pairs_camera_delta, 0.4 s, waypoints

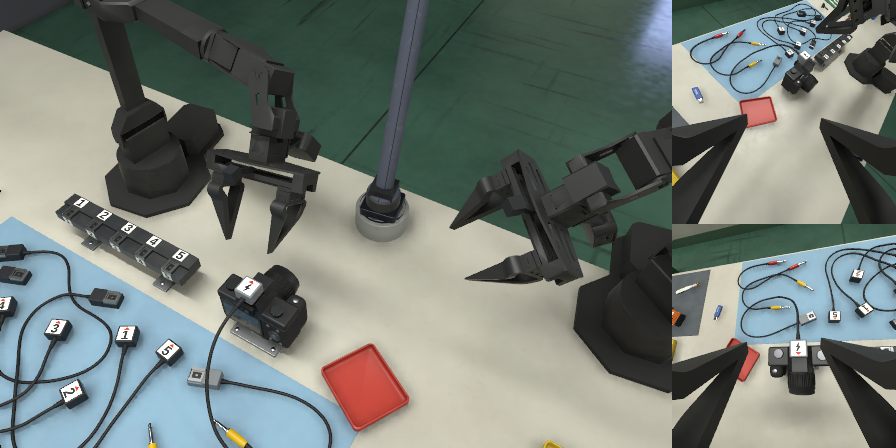R -111 17 700, -16 96 24, -87 -25 42, 66. L 156 30 624, -69 44 58, -16 -86 48, 66. Camera 1623, -1 -66 -75

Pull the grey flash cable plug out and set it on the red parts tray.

R: position x=+2 y=+27 z=+19 rotation rx=-2.1 ry=-2.1 rz=+7.5 | L: position x=+0 y=+0 z=+0 rotation rx=-0.1 ry=+0.0 rz=-0.1
